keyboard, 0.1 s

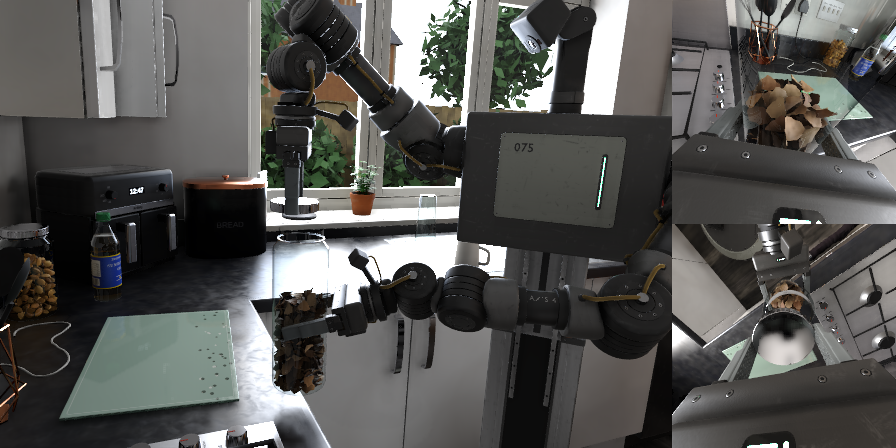R -63 129 780, 0 100 1, 0 1 -100, 77. L -58 327 769, -95 30 5, 5 0 100, 91. Camera 473, 1 20 98, 100 -4 0

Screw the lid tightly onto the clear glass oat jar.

R> d2 s3 x10 L> x10
